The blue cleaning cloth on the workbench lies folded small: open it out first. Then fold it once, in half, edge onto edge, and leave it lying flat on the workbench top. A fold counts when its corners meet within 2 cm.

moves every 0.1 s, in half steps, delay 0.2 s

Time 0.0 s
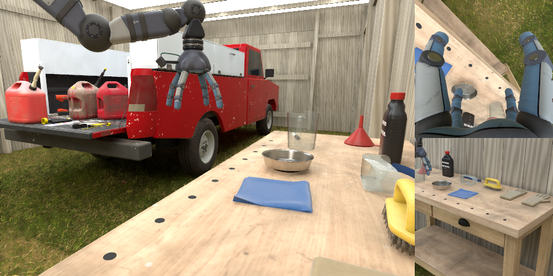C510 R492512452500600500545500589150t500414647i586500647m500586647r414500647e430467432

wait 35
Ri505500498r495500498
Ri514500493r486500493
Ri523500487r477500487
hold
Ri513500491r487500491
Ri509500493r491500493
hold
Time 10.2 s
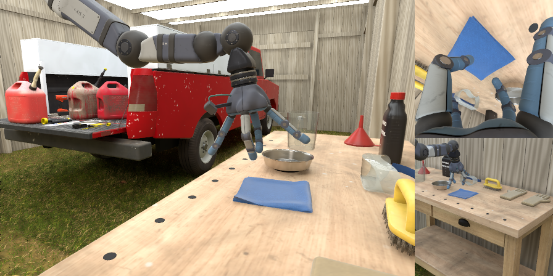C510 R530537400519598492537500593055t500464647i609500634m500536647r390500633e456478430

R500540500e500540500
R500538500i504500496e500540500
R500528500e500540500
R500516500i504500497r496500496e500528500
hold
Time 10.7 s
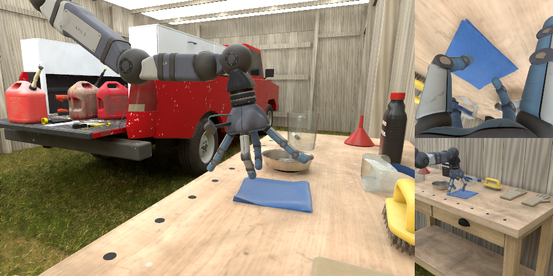C510 R530548400519598492537500593055t500464647i612500632m500536647r390500633e456489430

hold
R500500500i501500499
Rr496500496
hold
R500504500501500501500
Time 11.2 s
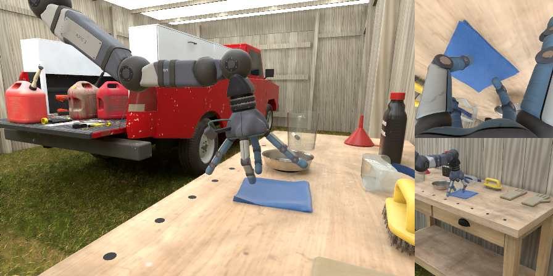C510 R530550400519598492537500593055t500464647i615500629m500536647r390500633e456493430

R503512500502500504500
R507518501503500508500r496500496
R507522501503498508500
R504522501503498506500
R500522500503500506500
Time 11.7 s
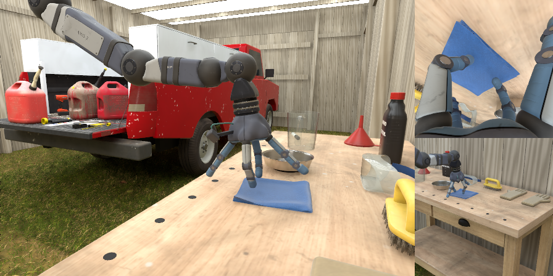C510 R531553400515599494536500593055t500464647i614500629m500536647r391500634e458489429

R501516501
R501508501r496500497
R499506501
hold
Rr496500496
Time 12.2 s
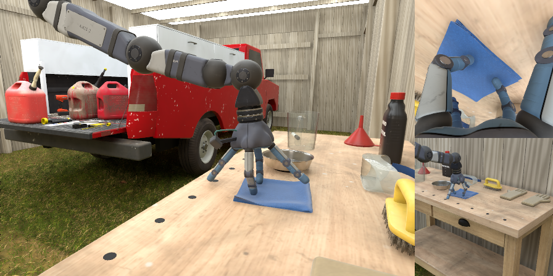C510 R531557400512599495536500593055t500464647i614500629m500535647r390500633e462481427

hold
Rr496500497
R494506503500500503500
R486504506502500504500
R473504513503500508500r499500499
R460504520505498513500
R453504527506498514500t500500499
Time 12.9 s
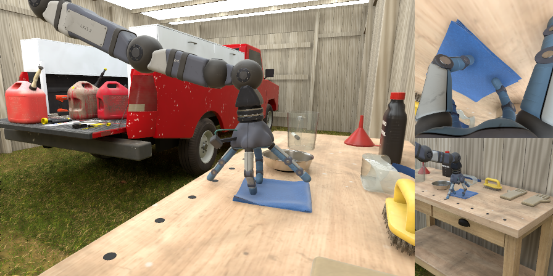C510 R531557401511599496536500593055t500465647i614500629m500535646r386500629e462482427

R446504528506500511500
R443504528503500508500
R443504528t500499500
R446502528500498503500m502501501
R448502528
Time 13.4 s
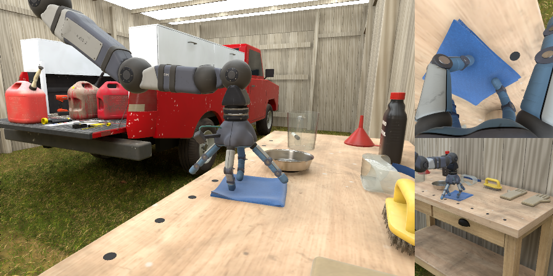C510 R518557407502600499535500594055t500465646i614500629m499535646r386500629e454495431

R458498521t500501500m501497499
R466492512t500505499i496500503m500491497r504500503
R477482503500502500500t500514496i494500505m500479492r506500505
R486474492500506497500t500524490i494500505m500467484r506500505
R488474483500514494500t500496502i503500497m500505503r497500497
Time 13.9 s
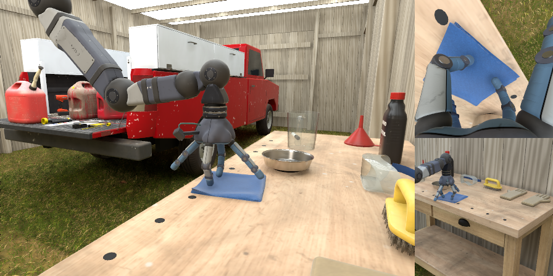C510 R506556413501600499535500594051t500465646i614500630m500533646r386500630e444507435

R485482481498522493500t500492505m500512507
R482490481498528493500t500492506m500515509
R484494479500532494500t500504499i501500499m500495499r499500499
R485498478500534494500t500519492i498500502m500474488r502500502
R485498478500536494500t500501500i501500500m500501501r499500500
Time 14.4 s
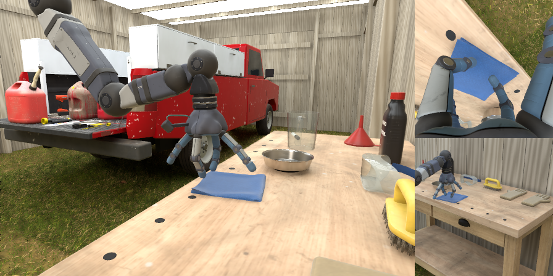C510 R502550409506600498549499587039t500471647i613500630m500526646r387500630e440510434

R484496476500536494500
R484496476500534494500
R482498478500534494500
R484498479501534496500
R488498481503530497500
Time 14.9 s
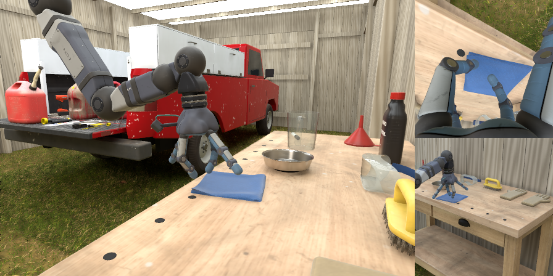C510 R498549402511599495575495566032t500475646i615500629m500523646r385500629e436512433

R491498483501524499500
R493498490500514500500
R496500496500506500500
R500500500
hold
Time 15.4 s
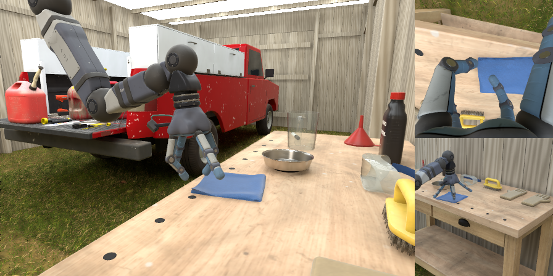C510 R495549398512599493588492546035t500474646i615500629m500525647r385500629e433513431

hold
R501508499501498501500
R504518496500496503500
R505526494500494503500
R505530494502494504500
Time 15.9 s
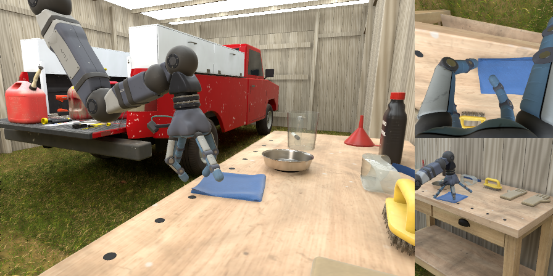C510 R495550398511599494588493546035t500474646i615500629m500525647r385500629e434513431

R504526496
R506520497
R501516499500498500500
R500510500
R500506500
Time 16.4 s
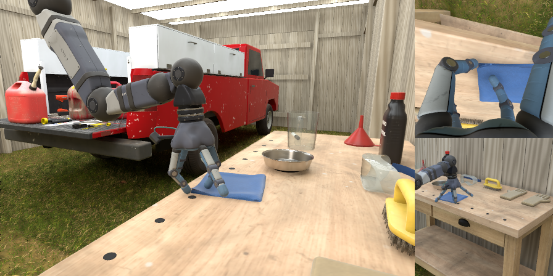C510 R496557396509599495587494549035t500474646i615500629m500525647r385500629e434513431

Rt500499501
Rm500501500
hold
R500506500501500501500
R500502500507500510500t500498501
R503500500512500517500t500498502
R501500501507500513500
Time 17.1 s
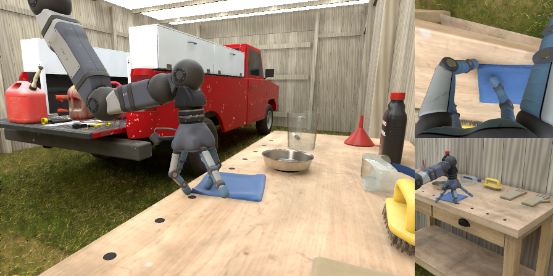C510 R496557396507600496587496550035t500475646i615500629m500526646r385500629e435512431

R499500501t500502500m500500501
R500500503t500506499m500497501
R504500501t500508499m501496501
R506502503m501495500
R504502504t500505500m501495500
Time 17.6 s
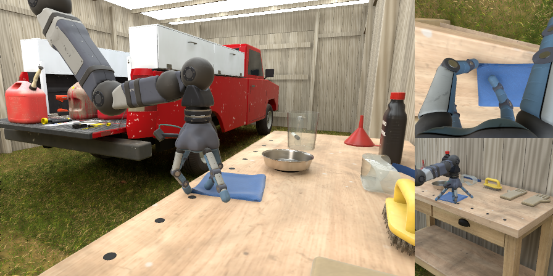C510 R497557397500600500587500549031t500477647i615500629m499524647r385500629e439508428

R504502504t500505500m500495500
R504502504t500505500m500496500
R504502504t500505500m500496501
R503502503t500505500m500496501
R504500501t500505500m501496501
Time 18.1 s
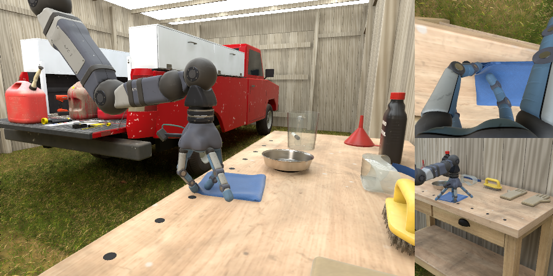C510 R498557398500600500587500549016t500485647i615500629m499517646r385500629e440508428

R504502504t500506500m501495500
R503502503t500506500m500495500
R501500501t500506500m500495500
R503488503499500499500t500506499m500495500
R509476505t500507499m500494499
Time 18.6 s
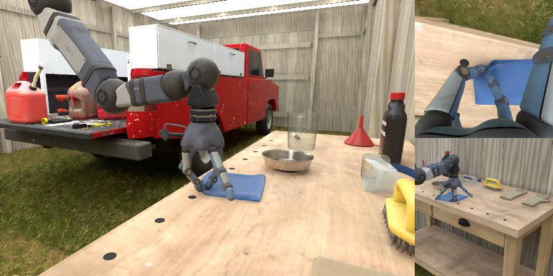C510 R500557398500600500587500549002t500493647i615500629m500510647r385500629e441507429

R513470507498500496500m500492499
R513470507498500496500t500505497m500494497
R504482504t500510494i498500501m500487493r502500501
Rt500514492i495500504m500482490r505500504
Rt500515493i494500505m500481490r506500505
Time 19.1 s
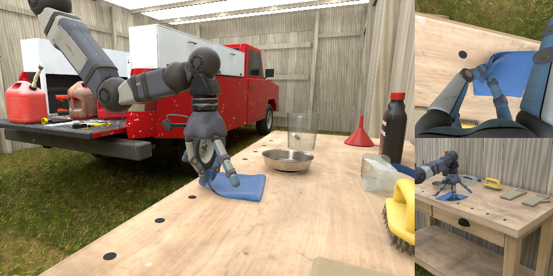C510 R502550400503600499587498549000t500494649i615500629m500510649r385500629e442506429

R500500500i494500505r506500505
R500500500t500515492i494500505r506500505
R494508497i494500505r506500505
R489516495500500503500i493500505r507500505
R486518492502500504500i494500504r506500504
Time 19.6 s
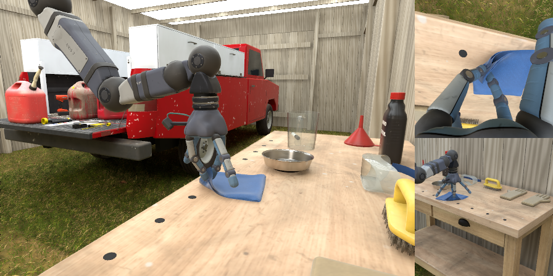C510 R502550400503600499587498549000t500495649i606500636m500511649r394500636e443506429

R488516492502500504500t500514492i497500502r503500502
R491510495t500508494i503500498m500486492r497500498
R496504499501500501500t500496497i509500493m500498496r491500493
Rt500487499i512500491m500506497r488500491
Rt500489498i511500491m500508498r489500491
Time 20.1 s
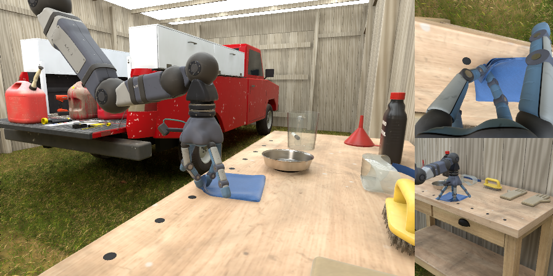C510 R499554398500600500587500549000t500494649i602500639m500510649r398500639e441507428

Rt500491499
Rt500497499m500504501
hold
Rt500501501
hold
Rt500501500
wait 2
